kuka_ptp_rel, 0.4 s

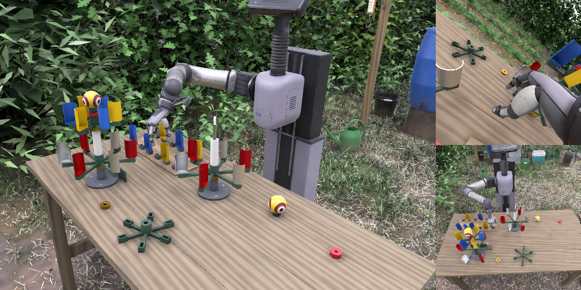R joints 102 51 84 104 -107 -61 67, 565 -97 171, 1 26 -97, 100 -6 -1, 29, tips 13 11 105, 13 68 105, 5 37 62, -8 34 56. Torso joints 674. Base. Camera 1212 907 686, -62 -67 -41, -74 67 2

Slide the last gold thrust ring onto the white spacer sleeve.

PTP_REL {A1 -0.12, A2 -0.68, A3 -0.09, A4 -0.68, A5 0.00, A6 -0.01, A7 -0.03}
GRIP(28.9)
SET_base({forward 20.8, left 12.1, turn_left -0.12})
